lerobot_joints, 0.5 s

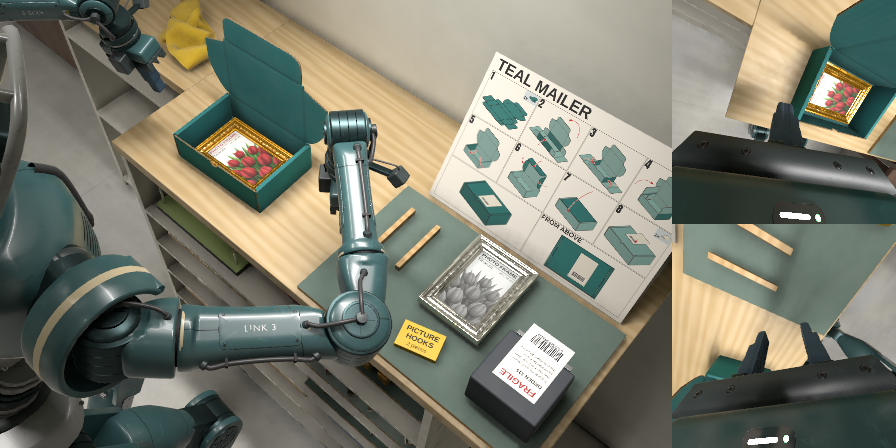R joints 76 45 -69 95 81 -103 100, 491 -232 122, -1 0 -100, -79 -61 1, 46. L joints 96 61 -93 110 -90 76 -119, 471 245 139, 21 -16 -96, 18 -96 20, 0. Torso joints 341. Base. Camera -59 -721 1124, 42 40 -81, 67 -74 -1
{"right_j1.pos": 76.5, "right_j2.pos": 44.8, "right_j3.pos": -68.6, "right_j4.pos": 94.9, "right_j5.pos": 81.5, "right_j6.pos": -102.7, "right_j7.pos": 99.8, "right_grip.pos": 41, "left_j1.pos": 96.1, "left_j2.pos": 61.4, "left_j3.pos": -93.0, "left_j4.pos": 110.3, "left_j5.pos": -89.5, "left_j6.pos": 75.9, "left_j7.pos": -119.3, "left_grip.pos": 0, "t1.pos": 340.8, "forward.pos": 0.0, "left.pos": 0.0, "turn_left.pos": 0.0}

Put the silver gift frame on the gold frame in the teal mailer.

{"right_j1.pos": 76.0, "right_j2.pos": 57.8, "right_j3.pos": -67.5, "right_j4.pos": 89.7, "right_j5.pos": 82.7, "right_j6.pos": -100.6, "right_j7.pos": 102.8, "right_grip.pos": 41, "left_j1.pos": 96.1, "left_j2.pos": 61.4, "left_j3.pos": -93.1, "left_j4.pos": 110.3, "left_j5.pos": -89.6, "left_j6.pos": 76.0, "left_j7.pos": -119.2, "left_grip.pos": 0, "t1.pos": 340.7, "forward.pos": 0.1, "left.pos": 0.1, "turn_left.pos": 0.0}
